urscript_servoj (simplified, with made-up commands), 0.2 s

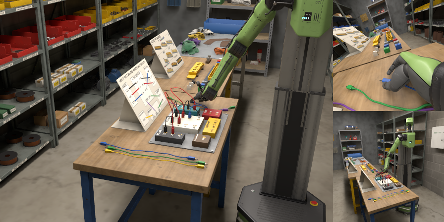R joints -21 31 45 -77 -149, -48 -590 825, -22 -76 -61, -96 28 0, 13, tips 15 27 124, 15 67 125, 6 43 74, -10 40 66. Torso joints 912. Base. Camera 2037 -8 1676, -86 -31 -40, -35 94 1
servoj([-0.3580, 0.5475, 0.7809, -1.3420, -2.6002])
rq_move(220)
set_thumb([0.015, 0.027, 0.124])
set_index([0.015, 0.067, 0.125])
set_middle([0.006, 0.043, 0.074])
set_ring([-0.010, 0.040, 0.066])
set_torso([0.912])
set_base([0.000, 0.000, 0.0000])

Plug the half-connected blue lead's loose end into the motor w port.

servoj([-0.3405, 0.5455, 0.7406, -1.3112, -2.6104])
rq_move(221)
set_index([0.015, 0.066, 0.125])
